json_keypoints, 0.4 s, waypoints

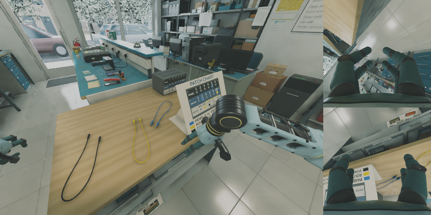R 415 -150 968, 25 7 -97, -26 97 0, 112, tips 19 -66 131, 19 66 131, -19 66 131, -19 -66 131. L 410 664 912, 58 38 -72, -81 36 -46, 23, tips 18 20 131, 19 -20 131, -19 -20 131, -19 19 131. Base. Camera 139 3 1357, 80 2 -60, 2 -100 0
{"right": {"points": [384.6, -157.6, 1083.5, 431.5, -213.3, 967.6, 397.7, -86.0, 967.5], "thumb": [18.6, -66.0, 131.1], "index": [18.6, 66.0, 131.1], "middle": [-18.6, 66.0, 131.1], "ring": [-18.6, -66.0, 131.1]}, "left": {"points": [341.1, 618.0, 999.2, 392.6, 671.3, 902.4, 427.7, 655.8, 922.2], "thumb": [18.1, 19.6, 130.7], "index": [18.6, -19.8, 130.8], "middle": [-18.6, -19.6, 130.9], "ring": [-18.6, 19.3, 131.3]}, "base": [0.0, 0.0, 0.000]}

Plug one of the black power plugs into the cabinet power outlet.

{"right": {"points": [384.8, -157.3, 1083.3, 431.7, -213.1, 967.4, 397.9, -85.8, 967.3], "thumb": [18.6, -65.8, 131.2], "index": [18.6, 65.7, 131.2], "middle": [-18.6, 65.7, 131.2], "ring": [-18.6, -65.7, 131.2]}, "left": {"points": [349.6, 598.2, 1103.5, 361.8, 646.5, 992.2, 398.3, 623.7, 994.7], "middle": [-18.6, -19.1, 130.7], "ring": [-18.6, 19.5, 131.3]}, "base": [-0.1, -0.1, 0.000]}
